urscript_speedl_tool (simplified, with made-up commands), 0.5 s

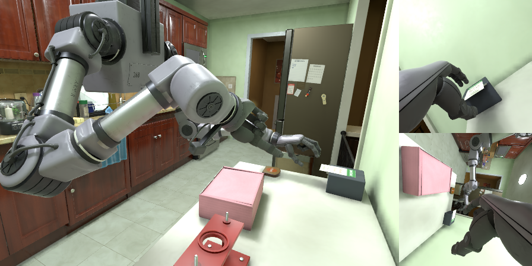R 153 139 459, 85 53 4, -4 0 100, 52, tips 15 1 125, 25 91 126, 5 43 74, -11 40 66, -27 38 59. L 445 303 828, 59 70 -40, -58 71 39, 58, tips 15 -10 124, 24 -82 125, 5 -84 125, -11 -40 66, -27 -38 60. Base. Camera 404, 0 24 97, 100 -2 0

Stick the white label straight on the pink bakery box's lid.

right: speedl(in_tool([0.000, 0.000, 0.000, 0.00, 0.00, 0.00]), a=5)
right: rq_move(117)
right: set_thumb([0.000, 0.000, 0.000])
right: set_index([0.000, 0.000, 0.000])
right: set_middle([0.000, 0.000, 0.000])
right: set_ring([0.000, 0.000, 0.000])
right: set_little([0.000, 0.000, 0.000])
left: speedl(in_tool([-0.001, 0.013, 0.021, -0.01, 0.00, 0.00]), a=5)
left: rq_move(126)
left: set_thumb([-0.002, -0.008, 0.000])
left: set_index([0.001, 0.005, 0.000])
left: set_middle([0.000, 0.003, 0.000])
left: set_ring([0.000, 0.000, 0.000])
left: set_little([0.000, 0.000, -0.003])
set_base([0.000, 0.000, 0.000])
